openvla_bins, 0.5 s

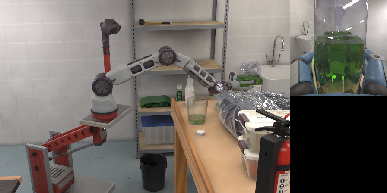R 670 -88 2017, 90 -14 42, 44 18 -88, 79, tips 18 -48 146, 18 47 147, -18 45 147, -18 -50 146. Base. Camera 702, -2 -95 -31

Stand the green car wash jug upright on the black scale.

128 139 132 133 130 124 130 128 128 128 128 128 128 128 128 128 128 128 128 128 128 128
